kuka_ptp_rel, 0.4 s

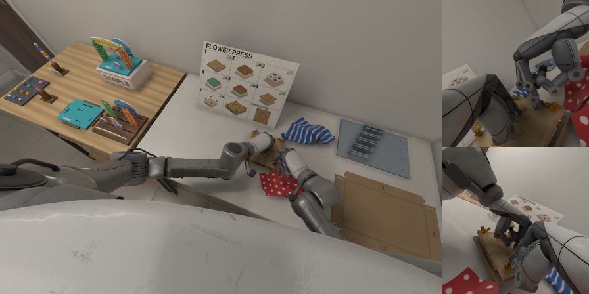R joints -14 30 -34 117 9 -22 13, 461 -151 51, 38 31 -87, 76 43 48, 0, tips 23 48 87, 18 53 135, 7 47 80, -11 43 72. L joints 27 20 -76 88 -37 -28 83, 513 -126 43, 31 -39 -87, -66 57 -49, 0, tips 22 -48 87, 19 -51 134, 7 -47 80, -11 -43 72. Torso joints 856. Base. Camera 115 13 736, 47 9 -88, 19 -98 0

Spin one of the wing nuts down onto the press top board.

R: PTP_REL {A1 -2.08, A2 2.88, A3 0.74, A4 1.19, A5 1.13, A6 2.11, A7 0.13}
R: SET_index({index_x -0.4, index_y -0.8, index_z -0.8})
L: PTP_REL {A1 -0.02, A2 0.03, A3 0.00, A4 0.05, A5 -0.02, A6 -0.01, A7 0.00}
L: SET_index({index_x -1.0, index_y -3.2, index_z 0.9})
